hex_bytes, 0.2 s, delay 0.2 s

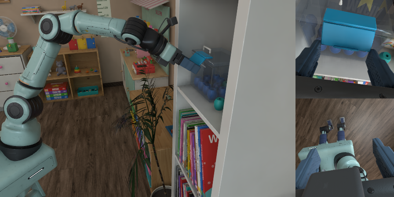R -414 192 279, 0 100 0, -54 0 -84, 94. L 137 245 724, 81 56 18, 22 0 -98, 79. Camera 359, -2 45 89, 100 3 0

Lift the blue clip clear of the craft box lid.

800800800800800800000800800800800800800677
